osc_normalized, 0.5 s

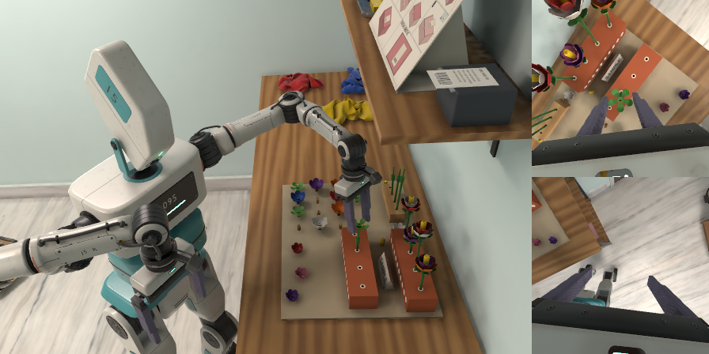R 384 -217 341, 0 0 -100, 0 -100 0, 128. L 510 376 188, 14 -3 -99, -19 -98 0, 56. Base. Camera 945 -559 1164, -50 61 -61, 80 59 -8

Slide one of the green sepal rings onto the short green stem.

[0.000, 0.000, 0.000, 0.000, 0.000, 0.000, -1.00, -0.006, -0.002, -0.044, 0.000, 0.000, 0.000, 0.17, 0.000, 0.000, 0.000]
